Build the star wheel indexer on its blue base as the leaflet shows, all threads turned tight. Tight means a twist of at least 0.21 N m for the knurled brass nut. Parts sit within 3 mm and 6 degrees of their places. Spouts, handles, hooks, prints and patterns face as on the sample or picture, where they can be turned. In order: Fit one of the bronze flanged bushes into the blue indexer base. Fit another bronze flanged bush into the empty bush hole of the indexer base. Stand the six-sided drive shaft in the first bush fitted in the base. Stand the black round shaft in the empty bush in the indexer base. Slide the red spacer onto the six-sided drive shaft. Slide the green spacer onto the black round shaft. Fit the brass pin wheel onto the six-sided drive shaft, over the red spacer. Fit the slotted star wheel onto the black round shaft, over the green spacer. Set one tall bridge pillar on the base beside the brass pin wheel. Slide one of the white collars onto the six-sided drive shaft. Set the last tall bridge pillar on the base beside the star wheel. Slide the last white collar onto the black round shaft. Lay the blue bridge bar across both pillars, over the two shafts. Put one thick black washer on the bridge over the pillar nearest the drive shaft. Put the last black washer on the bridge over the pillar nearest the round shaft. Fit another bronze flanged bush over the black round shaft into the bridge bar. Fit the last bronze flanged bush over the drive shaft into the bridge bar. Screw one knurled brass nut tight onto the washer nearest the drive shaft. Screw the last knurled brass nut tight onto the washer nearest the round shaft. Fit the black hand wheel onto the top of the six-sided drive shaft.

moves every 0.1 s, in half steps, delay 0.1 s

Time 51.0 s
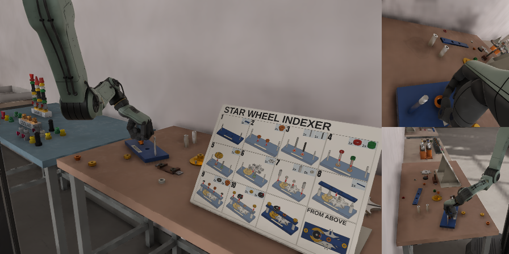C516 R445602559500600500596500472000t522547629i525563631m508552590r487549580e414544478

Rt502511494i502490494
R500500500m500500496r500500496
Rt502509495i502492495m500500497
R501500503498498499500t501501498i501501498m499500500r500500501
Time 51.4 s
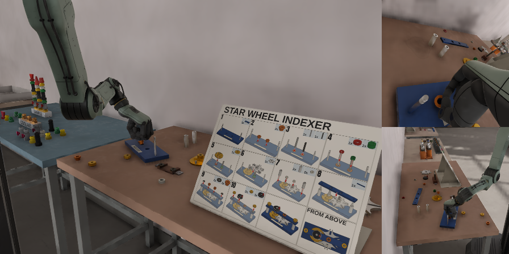C516 R445602559500600500596500472000t522548628i525561630m508552585r487549575e414544478

R501500503494494498500t500490501i498514501m500500504r500500504
R498500503489490498500t499484501i496518501m500501506r500500505
R497500505488486497500t500484503i497517502
R498498506483484496500t500491501i498508501
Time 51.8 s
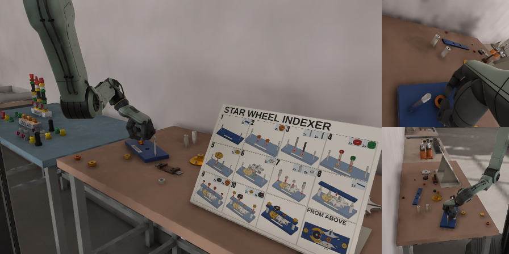C516 R445602559501600495597498476004t522540628i525573630m508552588r487548578e414544479

R497498508480482494500t500497499i499503500
R497500508481480492500t500500499
R497500508481480492500
R496500507483482493500t500501500i500499500
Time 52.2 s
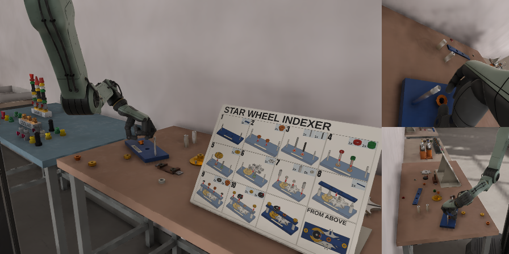C516 R445602560508598480599490493017t522531629i523581630m508553590r487549579e412541485

R497500505486484493500
R498500503488488492500
R498500503492492495500
R499500502495494497500
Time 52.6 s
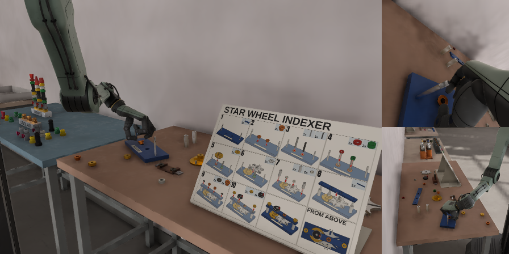C516 R445602561515595472599485504016t522532629i523581630m508553590r487549579e411540487

R500500500497496498500
hold
hold
R501506498498498499500
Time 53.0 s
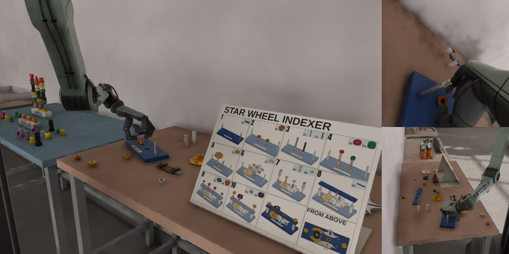C516 R445602561518593469598484507016t522532629i523581630m508553590r487549579e410540488

R502512497497496498500
R502512497495496497500
R501510496
R499506497498498499500
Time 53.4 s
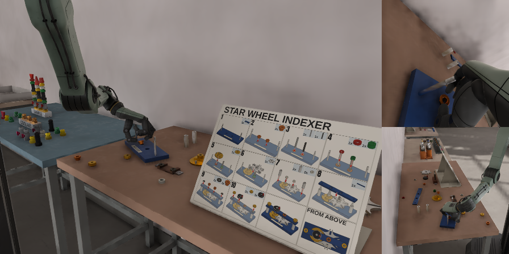C516 R445604561520592468598482510016t522532629i523581630m508553590r487549579e410539488

hold
hold
R503498499t500501500i500498500
R503496499t500504500i501495500
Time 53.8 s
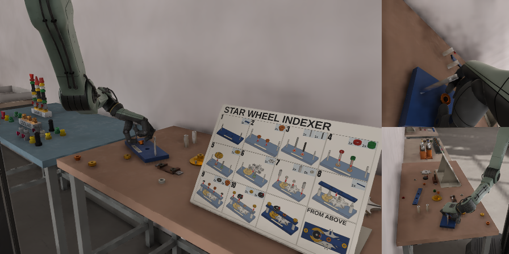C516 R445604560521592467598482511015t522532629i523580631m508553590r487549579e410539488

Rt500504500
Rt500504500i501495500
Rt500498500i500495500
Rt500498500i499500500
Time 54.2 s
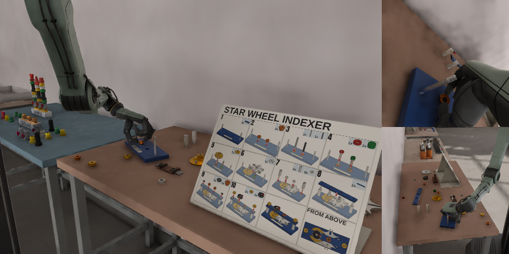C516 R445604560521592467598482511010t522535629i524575631m508553590r487549579e410540487

Rt500503498i500497498m500500498r500500499
Rm500500496r500500497
Ri501496499r500500496
Rt500503499m500500496
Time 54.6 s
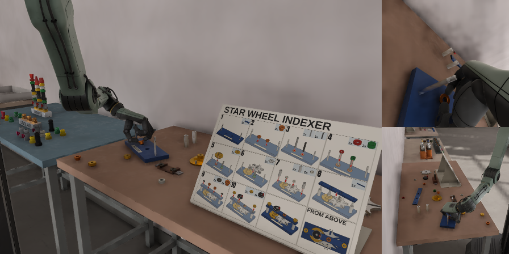C516 R445604560521592467598482511009t522535628i524574630m508553587r487549577e410540487

Rt500504499i501495498m500500496r500501497
Ri501494498m500500496r500501497
Rt501505498i501493497m500500497r500501497
Rt501506498m500500497r500501497
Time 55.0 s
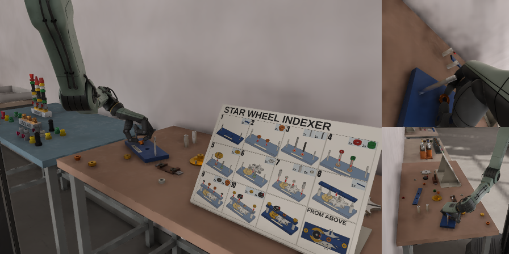C516 R445604560521592467598482511009t522536629i524574631m508553582r487550573e410540487

R500500500i501492496
R500498500t500507497m500500498
R499498502
R499496502t501509496i502491496m500501498r500501498
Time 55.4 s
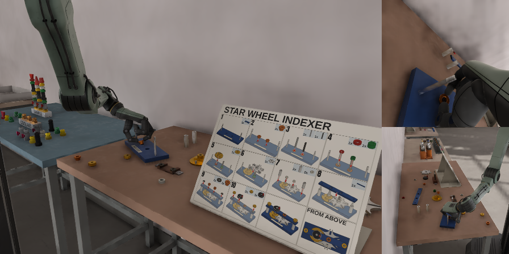C516 R445604560521592467598482511008t522536629i524574630m508553579r487550571e410540487

hold
R499494502t501510496i502490496m500501498r500501498
hold
hold
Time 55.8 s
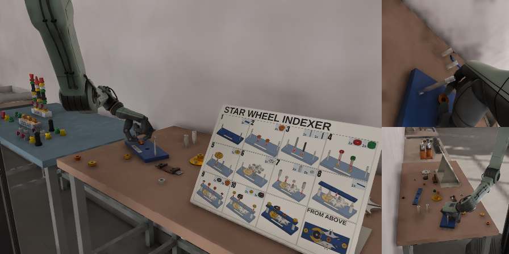C516 R445603561521592467598482511009t522536629i524573631m508554577r487552569e410540488

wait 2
R499498502
hold
R501496503
R501494503
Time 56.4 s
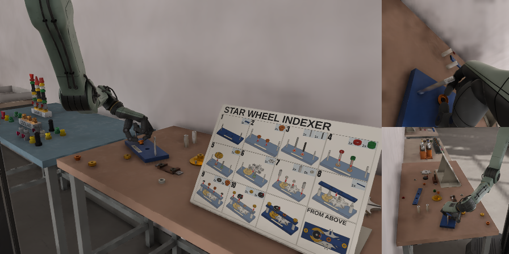C516 R445603561521592467598482511009t522536629i524573631m508554577r487552568e410540488

R499494502
R499496502t501509496i501492496m500500499r500500499
R500498500t500505499i500496500
Rt499494503i499505504m500499502r500499502
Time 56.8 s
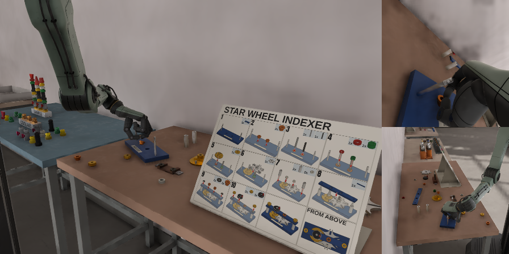C516 R445602561521592467598482511000t523546625i526563626m508554576r487552568e410539488

R501500498t499496504i499502504m500498514r500497512
Rt500501503i500499503
R500500500t500501501i500502501
R500498500502502501500t500497500i499508500
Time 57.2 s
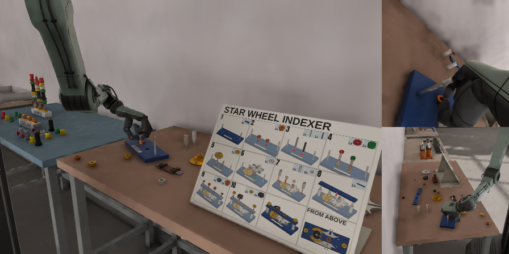C516 R445602561521592467598482511000t522543629i525565631m508552587r487549578e410539488

R500498500503504502500t499492500i498512500
R501498498505508503500t500489501i498512499
R501498498507512504500t500489501i499510499
R501496498508516505500
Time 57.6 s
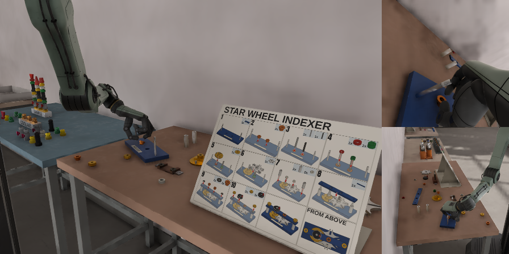C516 R445602561518593469598483506011t522535629i523578630m508552590r487549580e411539488

R503496499513520506500t500497499
R504496498514522507500t500499499
R505498496514522507500
R502498497516522505500
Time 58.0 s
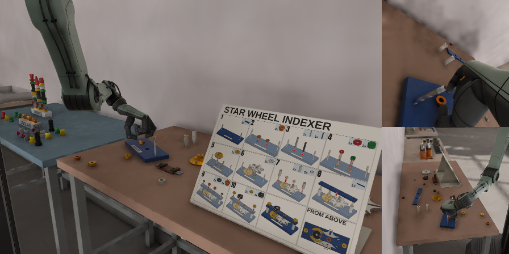C516 R445601561510596475599488492018t522530629i523582630m508552590r487549580e412539488

R502500497517522504500
R502502497515524503500
R502502497515524503500
R501502498515522503500
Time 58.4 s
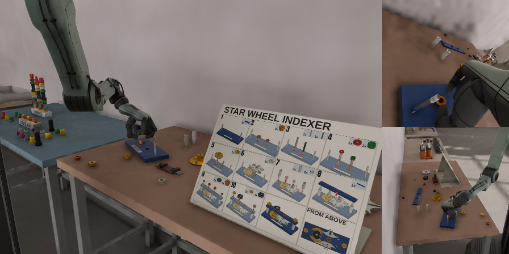C516 R446601561503599486596493473018t522530629i523582630m508552590r487549580e413540487

R502502497513520502500
R502502497511516502500
R501502498509514501500
R501502498507510500500
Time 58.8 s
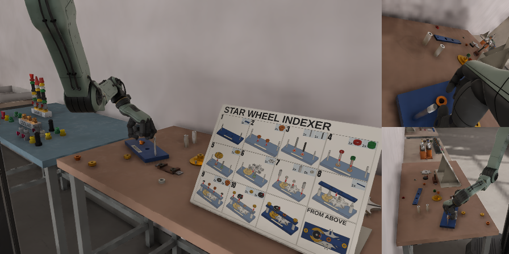C516 R446602561500600497590499457018t522530629i523582630m508552590r487549580e415541486

R501500498504506501500
hold
R500500500
hold
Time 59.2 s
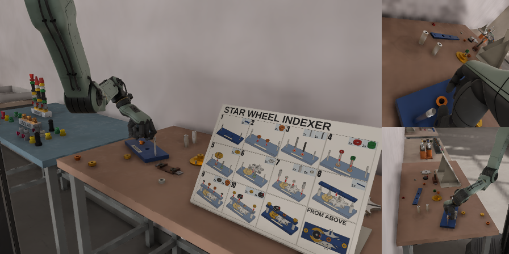C516 R446602561500600500589500454018t522530629i523582630m508552590r487549580e415541485

hold
R500506500
R500512500
R500516500
R499516502
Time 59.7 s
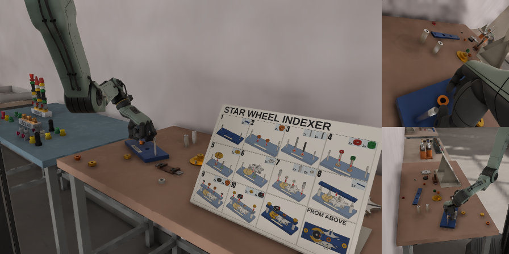C516 R446604561500600500589500454018t522530629i523582630m508552590r487549580e415541485

R499514502
R500510500
hold
hold
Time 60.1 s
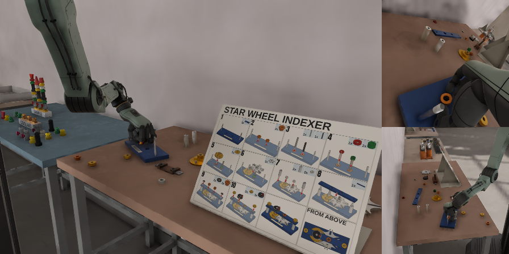C516 R446607561500600500589500454018t522530629i523582630m508552590r487549580e415541486

hold
Rt500503500i500497500
Rt500505500i500496500
Ri500496501
Rt500503500i500496501
